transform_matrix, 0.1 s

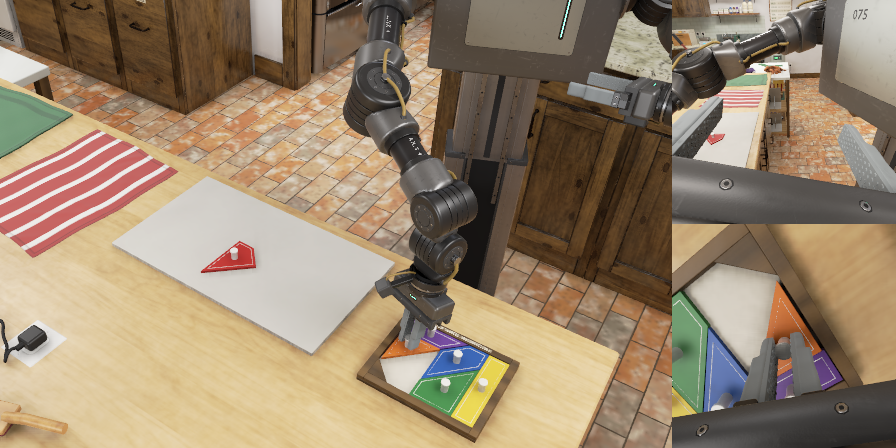R 637 -139 34, 13 -12 -98, -70 -72 -1, 14. L 367 99 435, -41 -91 -7, -88 41 -25, 110. Camera 1509 -152 1006, -76 -11 -64, -17 98 3
right matrix: 0.703 -0.699 0.130 0.637 -0.689 -0.715 -0.118 -0.139 0.175 -0.007 -0.984 0.034; gripper: 0.014
left matrix: -0.254 -0.876 -0.410 0.367 0.041 0.414 -0.909 0.099 0.966 -0.248 -0.070 0.435; gripper: 0.110

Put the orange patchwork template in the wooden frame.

right matrix: 0.703 -0.699 0.130 0.636 -0.689 -0.715 -0.118 -0.140 0.175 -0.007 -0.984 0.032; gripper: 0.000
left matrix: -0.254 -0.876 -0.410 0.366 0.040 0.414 -0.909 0.099 0.966 -0.248 -0.070 0.435
